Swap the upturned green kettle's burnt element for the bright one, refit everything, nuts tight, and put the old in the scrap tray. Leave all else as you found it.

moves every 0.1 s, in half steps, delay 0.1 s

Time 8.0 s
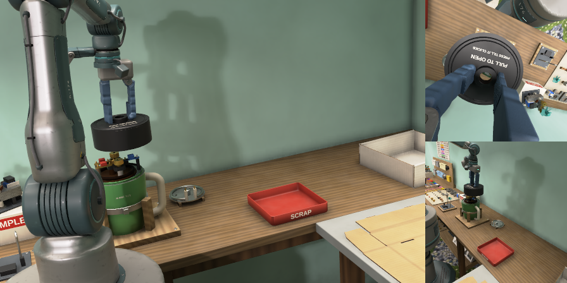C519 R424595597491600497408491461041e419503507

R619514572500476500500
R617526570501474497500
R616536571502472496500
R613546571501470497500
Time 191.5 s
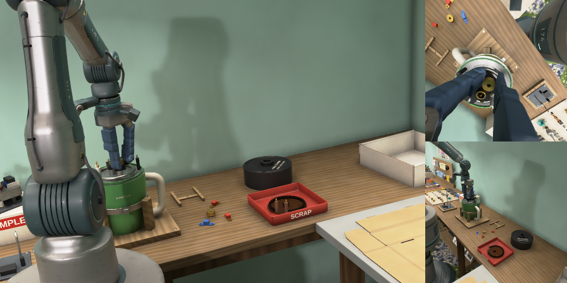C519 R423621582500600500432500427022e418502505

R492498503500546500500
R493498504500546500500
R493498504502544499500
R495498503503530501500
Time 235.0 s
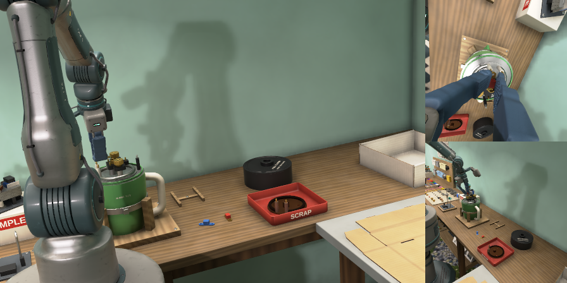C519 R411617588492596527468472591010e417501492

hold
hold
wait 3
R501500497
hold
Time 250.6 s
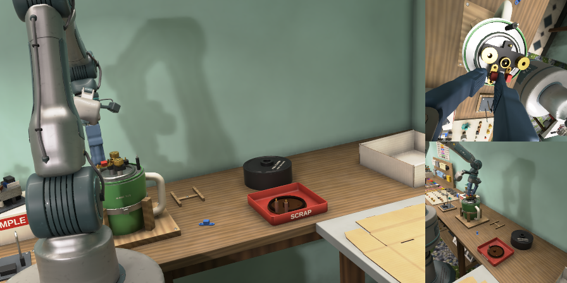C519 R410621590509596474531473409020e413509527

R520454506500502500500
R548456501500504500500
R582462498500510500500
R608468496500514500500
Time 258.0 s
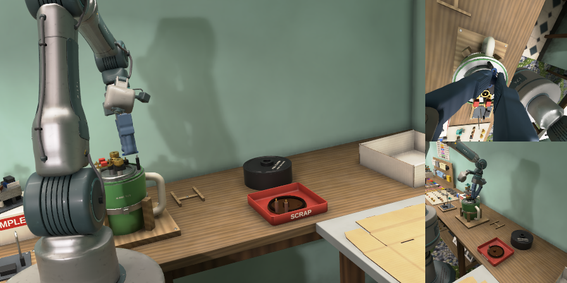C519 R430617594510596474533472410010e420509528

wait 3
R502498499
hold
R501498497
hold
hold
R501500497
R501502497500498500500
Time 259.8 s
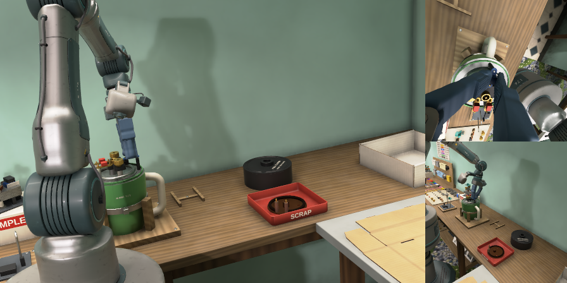C519 R430621594510596474534472410010e420510529

R501504497
hold
R501498497
hold
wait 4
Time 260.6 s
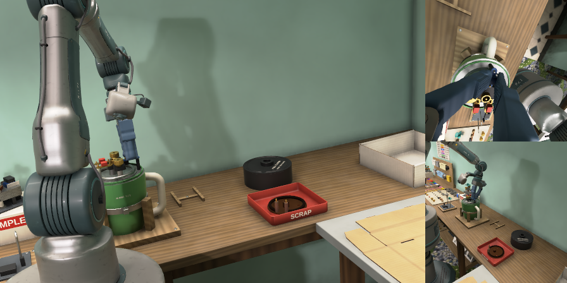C519 R430621594510596474534472410010e420510529

R501498497500500500510
hold
R500498496
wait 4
R501498497
R500492500
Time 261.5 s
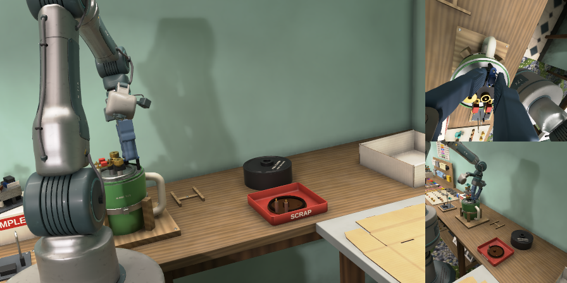C519 R430621593510596474534472410020e420510529

R499480503
R497468507
R495464508
R497468507
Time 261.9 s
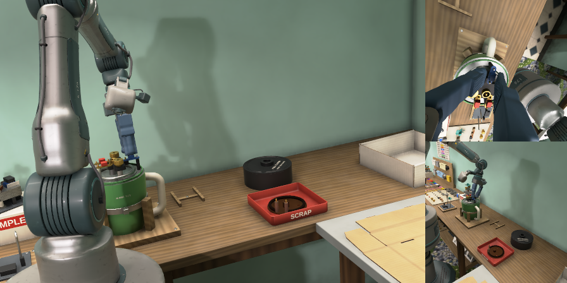C519 R430617595510596474534472410020e420509528

hold
hold
R501498497
hold
R502494499502500499535
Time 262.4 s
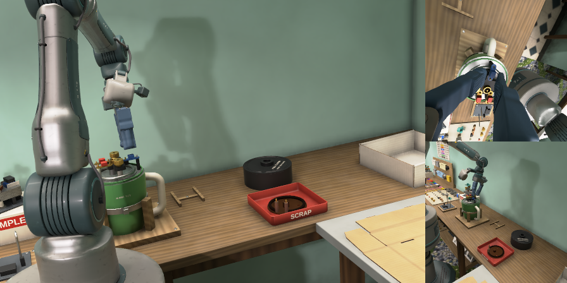C519 R430614595510596474534472410020e420509528

R509486504
R526482515
R555484531503500501500
R584494547504500500500
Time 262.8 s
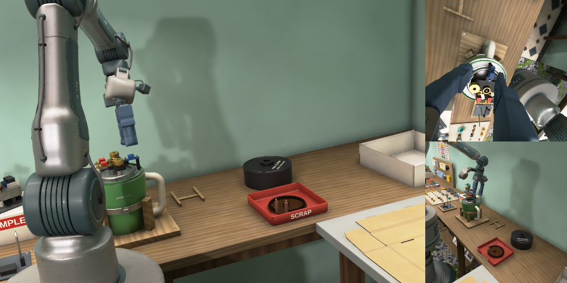C519 R432612597510596475533473410056e420509528

R606504559506498498500
R615514567507498496500
R619520569508498495500
R619526569511498495500
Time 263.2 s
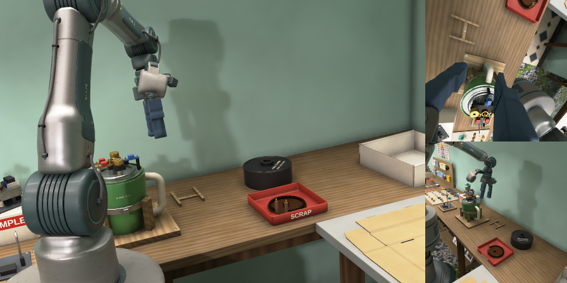C519 R452613609511597478534476409055e428514537

R620530566511496495500
R618534567511496495500
R616536568512496493500
R615540570512498493500
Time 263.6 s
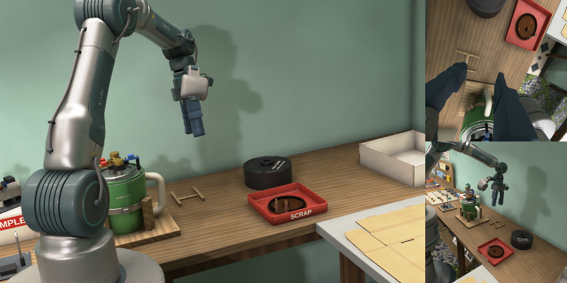C519 R477619624513598485535481408055e439524549

R614542568513498494500
R613548566511496495500
R612552564510496494500
R604560564510496494500
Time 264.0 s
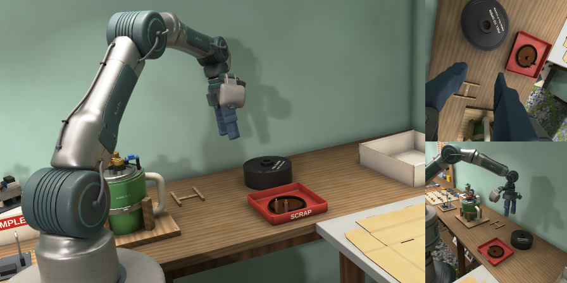C519 R502628638516598492537486408055e452540560

R597566560508498495500
R579568547507498496500
R551564532507498496500
R525550517
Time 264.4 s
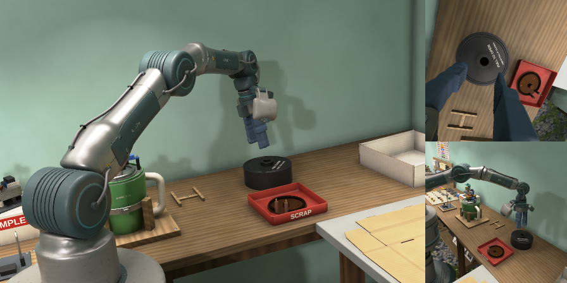C519 R522642651518598496538490408055e464565570

R506532506
R498518501
hold
hold
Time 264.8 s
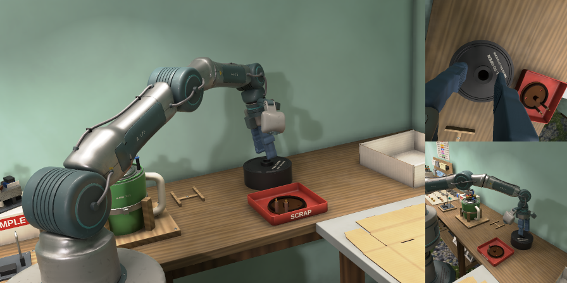C519 R526650653520598498538491408055e466572572

hold
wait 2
R495496496
hold
R495496496
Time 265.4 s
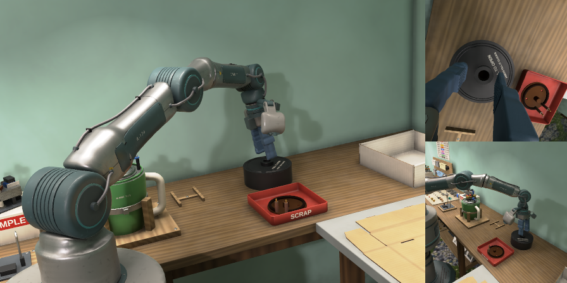C519 R526650653520598499538491408055e466572572

hold
hold
R496506498500498500500
R494516499500496500500
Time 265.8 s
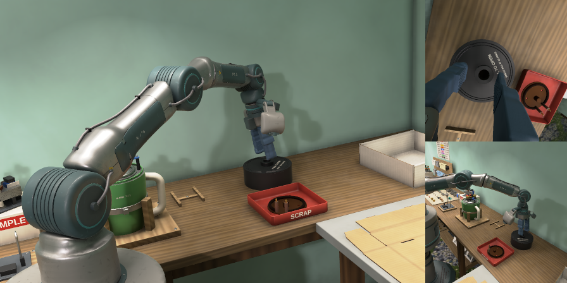C519 R525650653520598499538491408055e466572572

R494522499
R496520498
R496516500
R495512503
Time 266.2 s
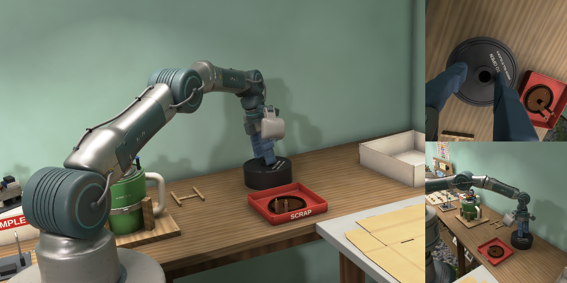C519 R525655653520598499540491409055e466573572

hold
hold
hold
R498498497500500500490
R498498497500500500460
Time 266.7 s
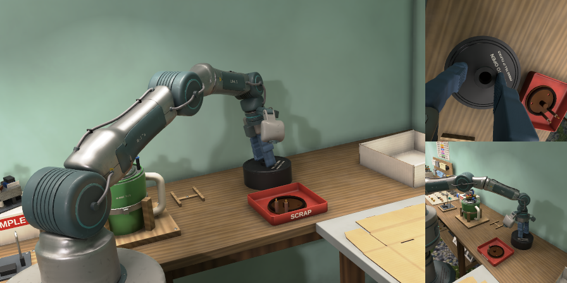C519 R525656654520598499540491409055e466575573

R498498497500500500490
R498498497500500500460
R498496497500500500490
R496498498500500500460
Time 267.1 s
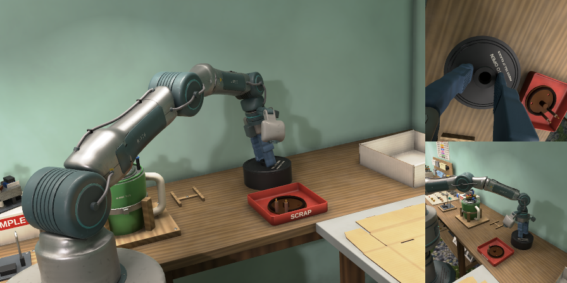C519 R525657654519598499540491409042e466575573

R496496498500500500490
R496496498502500499490
R498496497502500499490
hold
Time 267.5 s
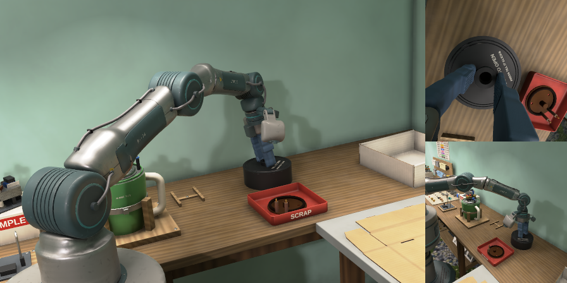C519 R525656654520598499540491409041e466575573

R498498497500500500500
hold
hold
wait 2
R496486498
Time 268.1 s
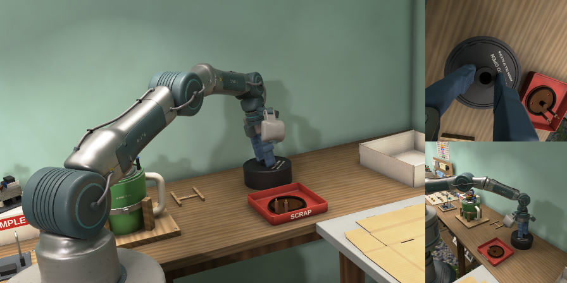C519 R525657654520598499540491409041e466575573

R496472498
R494450494500502500500
R486434490500504500500
R468414480500508500500
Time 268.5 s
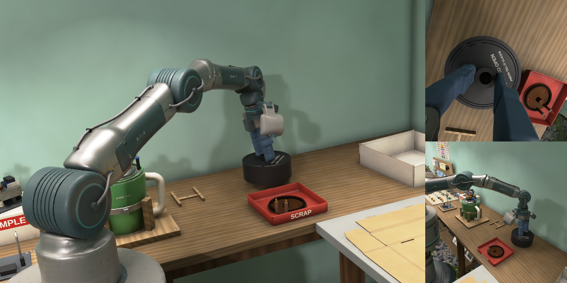C519 R524650654519598499539491408041e466573572

R450400470500510500500
R432394456500514500500
R419402447500518500500
R410412443500520500500
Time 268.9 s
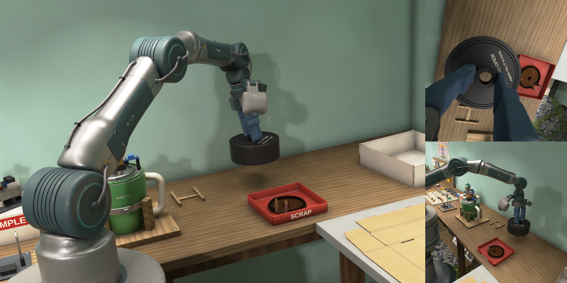C519 R513631647520598498531492405041e459553566

R403420440498522501500
R400428438498524501500
R398432436498524501500
R395436434498526501500
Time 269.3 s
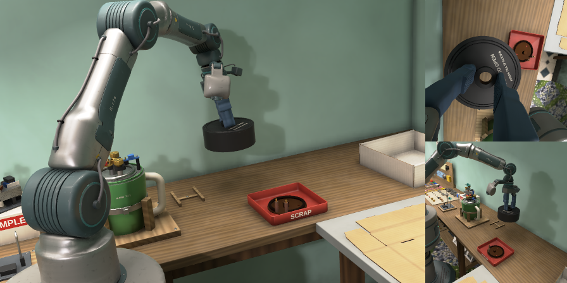C519 R494615635519598495515492402041e447531554

R392440433498526501500
R390446434498526501500
R389450433499526503500
R389454433499526503500
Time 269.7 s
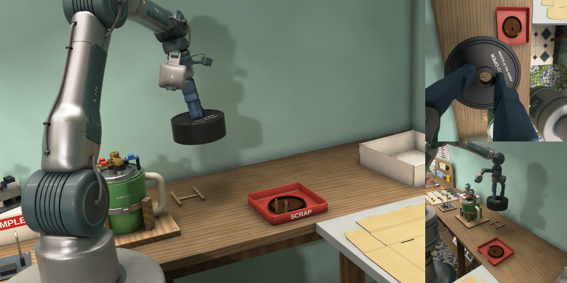C519 R472604621518598491497492400041e435517540

R388458431498526501500
R388462431498524501500
R387466429498522501500
R386472428499522503500
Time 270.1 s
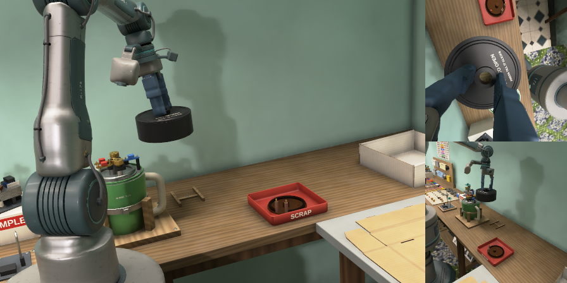C519 R449596607516598488479492403041e424508526

R385478430499520503500
R389490433498516501500
R397504437498514501500
R422522452499510503500
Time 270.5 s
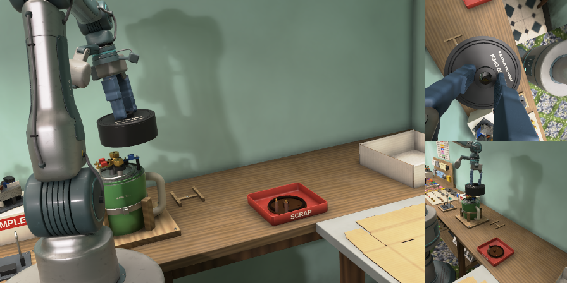C519 R425593592515598486466492406041e418504511

R451532472499506503500
R478530488
R493522497
R501510497
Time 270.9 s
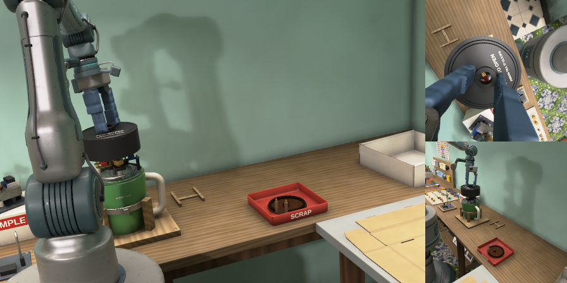C519 R416599587513598485463491408041e416503508

hold
hold
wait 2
R502498499
R504498500
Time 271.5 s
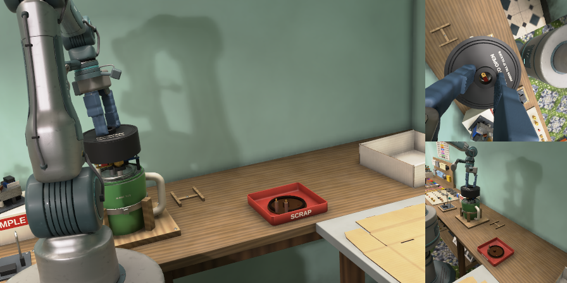C519 R416600587513598485463491408041e416503508

hold
hold
hold
R499508498
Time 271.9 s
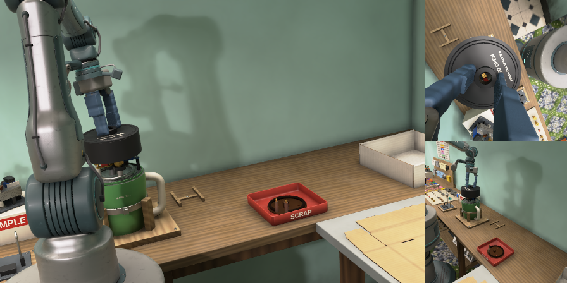C519 R417600587513598485463491408041e416503508

R499518498
R499528498
R501532497
R501534497
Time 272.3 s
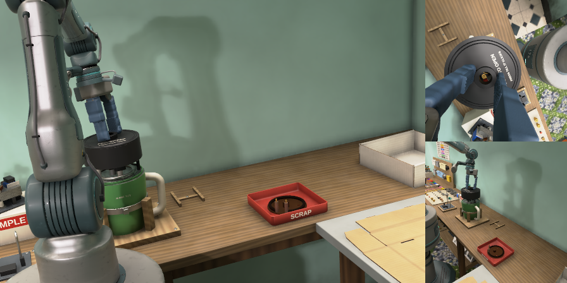C519 R417605587513598485463491408041e416503510

R501532497
R501526497
R501520497
R501514497
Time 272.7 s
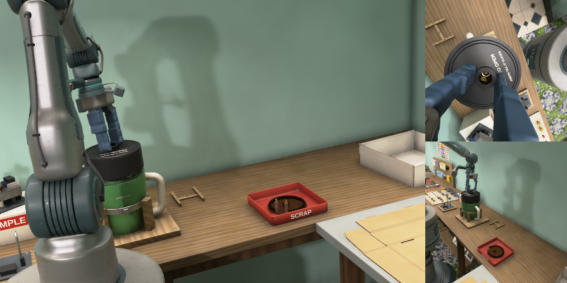C519 R417612587513598485463491408041e415504513

R501510497
R501508497
R501506497
R501506497
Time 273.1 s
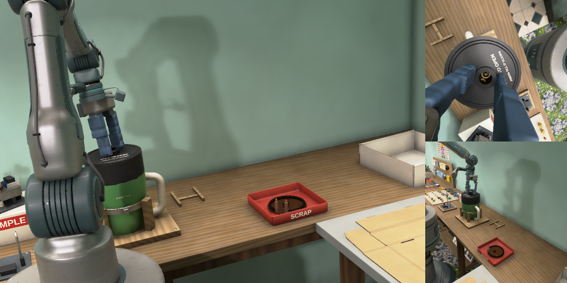C519 R417615587513598486463491408041e415504514

R499510498
R500512500
R500514500
hold
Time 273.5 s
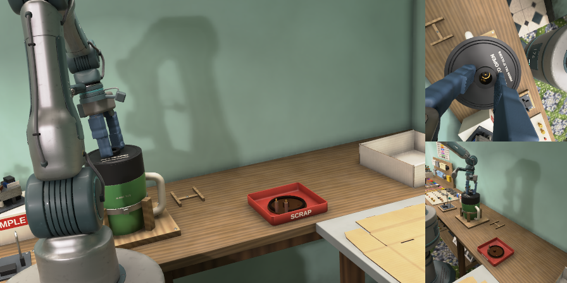C519 R417615587513598486463491408041e415505515

hold
R499506498
R499500498
R499496498
R500494500
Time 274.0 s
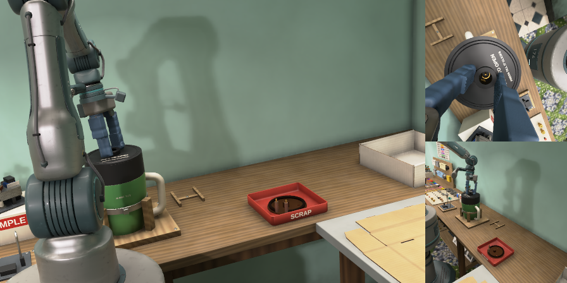C519 R417615587513598486463491408041e415505515

hold
hold
R501496497
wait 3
R501496497500500500514
R499496498
R499494498
hold
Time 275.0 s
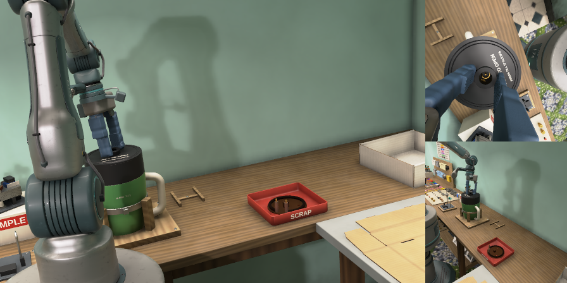C519 R417615587513598486463491408041e415504514

hold
hold
R499492498
R499478498
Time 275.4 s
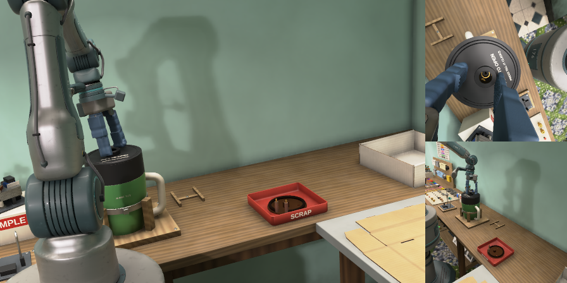C519 R417614587513598485463491408055e415504514

R500458496501500502535
R500434488505500504500
R500412474511500510500
R499396453517498515500
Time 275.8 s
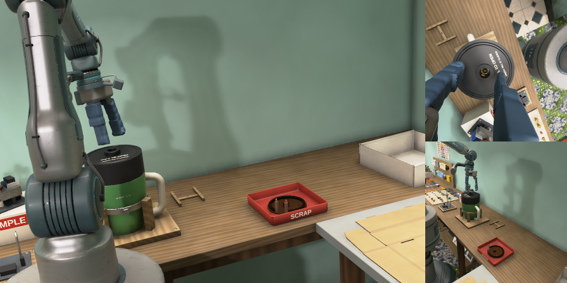C519 R416604586511599488463493407071e416503509

R498400437520498516500
R499422439515500512500
R498452456507500507500
R500478481
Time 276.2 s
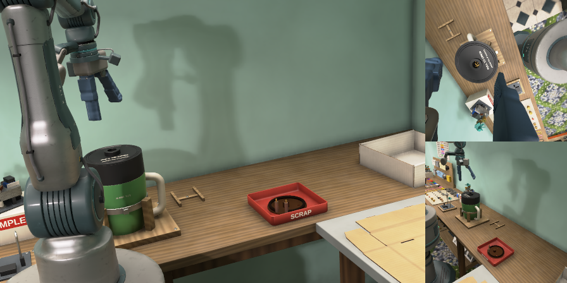C519 R416586574501600500464501407090e417501484

R500494496
hold
hold
hold
